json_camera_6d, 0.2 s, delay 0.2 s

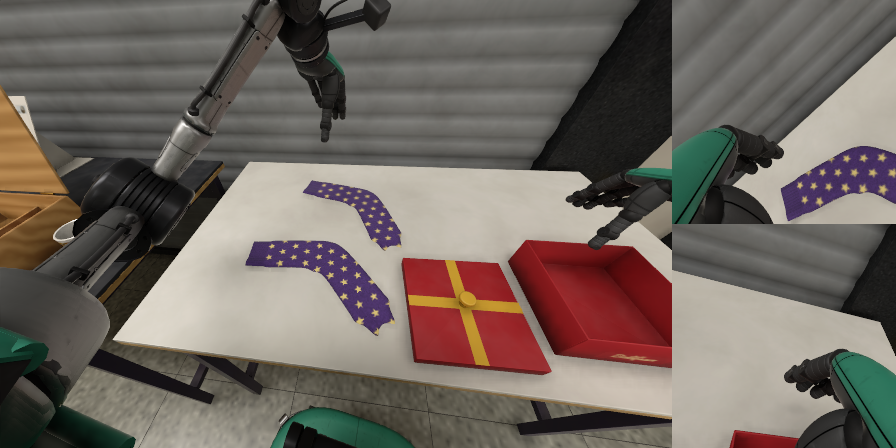R 440 -10 394, -27 58 77, 39 -66 64, 96, tips 15 -12 123, 21 106 124, 4 106 125, -13 107 122, -28 104 102. L -6 -207 462, 4 71 70, -26 69 -68, 96, tips 15 12 123, 21 -106 124, 4 -106 125, -13 -107 122, -28 -104 102. Base. Head 15 37. Camera 1283, -4 -71 -71
{"right": {"position": [0.440, -0.010, 0.394], "rotation": [-0.879, -0.474, 0.053, 0.395, -0.661, 0.639], "gripper": 0.096, "thumb": [0.015, -0.012, 0.123], "index": [0.021, 0.106, 0.124], "middle": [0.004, 0.106, 0.125], "ring": [-0.013, 0.107, 0.122], "little": [-0.028, 0.104, 0.102]}, "left": {"position": [-0.006, -0.207, 0.462], "rotation": [0.966, 0.155, -0.207, -0.256, 0.687, -0.680], "gripper": 0.096, "thumb": [0.015, 0.012, 0.123], "index": [0.021, -0.106, 0.124], "middle": [0.004, -0.106, 0.125], "ring": [-0.013, -0.107, 0.122], "little": [-0.028, -0.104, 0.102]}, "base": [0.000, 0.000, 0.000], "head": [0.261, 0.647]}

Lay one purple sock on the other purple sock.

{"right": {"position": [0.346, 0.001, 0.498], "rotation": [-0.945, -0.324, -0.037, 0.202, -0.673, 0.712], "gripper": 0.096, "thumb": [0.015, -0.012, 0.123], "index": [0.021, 0.106, 0.124], "middle": [0.004, 0.106, 0.125], "ring": [-0.013, 0.107, 0.122], "little": [-0.028, 0.104, 0.102]}, "left": {"position": [-0.007, -0.207, 0.462], "rotation": [0.966, 0.154, -0.208, -0.256, 0.687, -0.680], "gripper": 0.096, "thumb": [0.015, 0.012, 0.123], "index": [0.021, -0.106, 0.124], "middle": [0.004, -0.106, 0.125], "ring": [-0.013, -0.107, 0.122], "little": [-0.028, -0.104, 0.102]}, "base": [0.000, 0.000, 0.000], "head": [0.261, 0.647]}
